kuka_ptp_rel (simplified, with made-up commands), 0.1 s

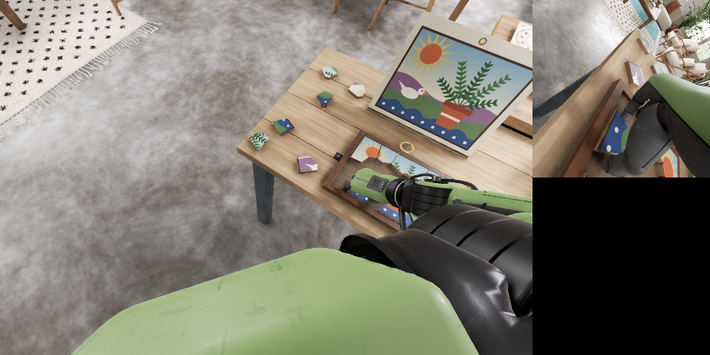R joints -54 71 123 -22 29, 291 -342 28, 20 -25 -95, 77 64 -1, 35, tips 15 12 124, 14 79 125, 7 45 63, -10 43 56. Torso joints 746. Base. Head -17 64. Camera 108 -19 680, 42 -13 -90, -30 -95 0

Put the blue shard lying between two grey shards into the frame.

PTP_REL {A1 -0.25, A2 1.42, A3 1.05, A4 -1.93, A5 1.21}
GRIP(35.1)
SET_index({index_x -0.1, index_y 2.7, index_z 0.0})
SET_middle({middle_x 0.0, middle_y -0.5, middle_z 2.5})
SET_ring({ring_x 0.0, ring_y -1.0, ring_z 2.5})
